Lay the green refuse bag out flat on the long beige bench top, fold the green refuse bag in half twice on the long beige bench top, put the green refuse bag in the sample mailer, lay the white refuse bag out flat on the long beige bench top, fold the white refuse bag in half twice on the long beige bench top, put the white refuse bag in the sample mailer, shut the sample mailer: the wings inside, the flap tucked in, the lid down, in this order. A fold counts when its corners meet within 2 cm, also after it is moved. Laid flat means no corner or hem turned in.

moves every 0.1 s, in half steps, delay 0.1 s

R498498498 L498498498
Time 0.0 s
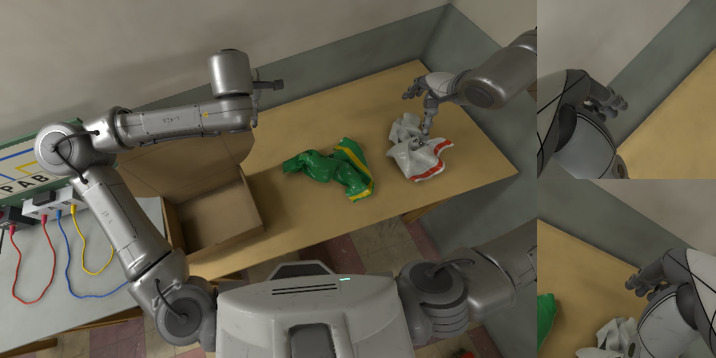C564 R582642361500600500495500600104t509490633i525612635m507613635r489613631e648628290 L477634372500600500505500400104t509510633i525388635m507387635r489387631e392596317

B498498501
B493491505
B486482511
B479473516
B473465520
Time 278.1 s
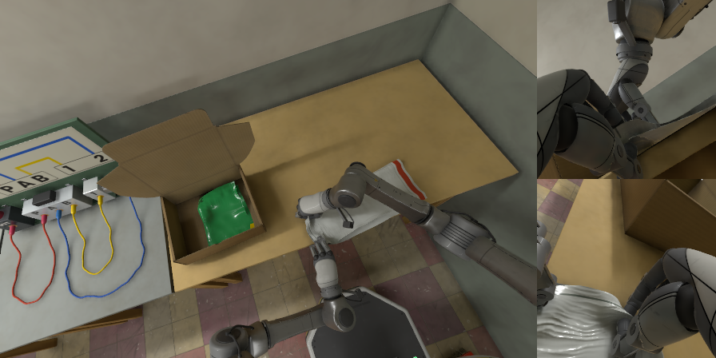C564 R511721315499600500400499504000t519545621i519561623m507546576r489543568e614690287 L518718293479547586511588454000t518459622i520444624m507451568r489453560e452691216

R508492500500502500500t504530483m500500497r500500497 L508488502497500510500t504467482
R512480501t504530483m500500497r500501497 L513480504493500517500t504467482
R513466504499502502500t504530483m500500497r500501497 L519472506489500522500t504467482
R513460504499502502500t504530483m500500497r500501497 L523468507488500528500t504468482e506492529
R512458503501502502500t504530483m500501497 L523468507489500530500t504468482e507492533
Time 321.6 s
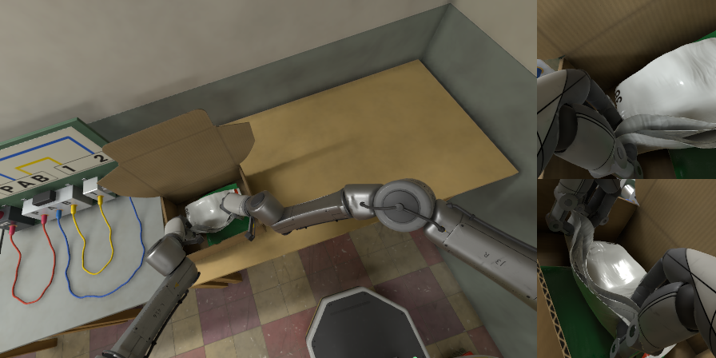C564 R444710316482598501412483545000t518542621i520558622m507548571r489545565e557629293 L407710301508600500549496413000t518459621i520442622m507453572r489455564e415617199

R506498493499500496500t498490501i498510501m500501505 L506498495494500498500t498509501i498490501m500500503r500501505
R506498493499500496500t500497501i500502501r500499502 L504498495496500499500i500498500m500500502
R506496493499500496500m500500502e492504491 L504496495496500499500t500500501
R506496493499500496500t500501500i500499500 L504496495496500499500t500499500
R506498493497500497500 L504498495497500497500
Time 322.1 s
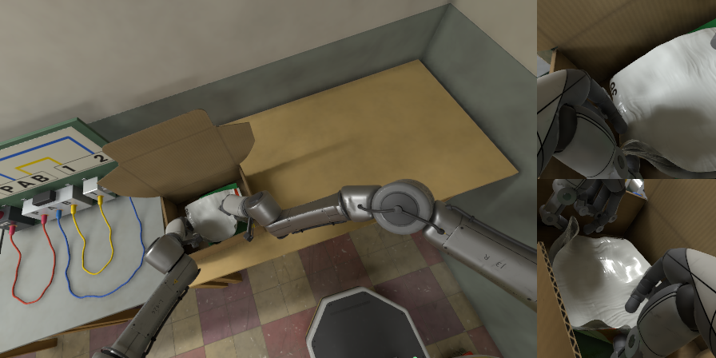C564 R444710314487599499411489545015t516529622i518572624m507547580r489543571e555628292 L408711299511599495548491413014t516471622i518427623m507453580r489457571e415616200

R506496493497500497500e494504492 L504498495497500497500
R506496493499502496500e496510493 L504494495496500499500
R507492492499502496500e495506494 L504490495496500499500
R507484490497500495500e495494494 L504482493494500498500
R508474488497500495500e496490499 L505474489493500496500
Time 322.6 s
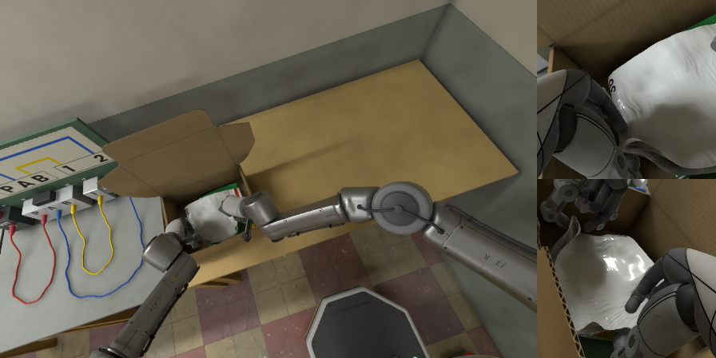C564 R445710313490600497411493545014t516530622i518572624m507547580r489543571e555628292 L409710298513599492548487413014t516470622i518428623m507453580r489457571e415615201

R508464486498500493500e498492501 L508466488495500496500
R508466488497500495500e501496502 L508470488494500498500
L506480493
R505494497
hold
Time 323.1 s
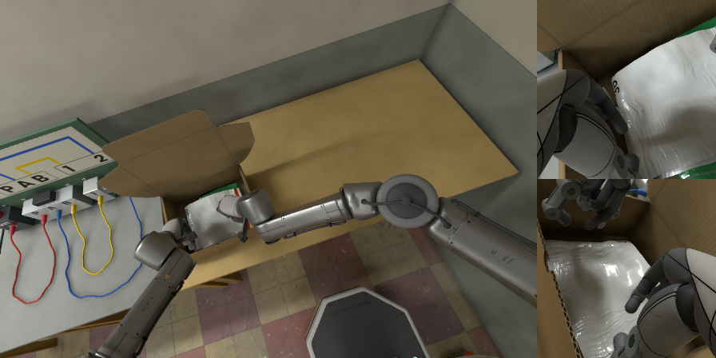C564 R446704311495600495411498545014t516530622i518572624m507547580r489543571e556625293 L410704296515598487548481414014t516470622i518428623m507453580r489457572e416610200

hold
hold
hold
R507496496 L504496499
R509496496
L504496499
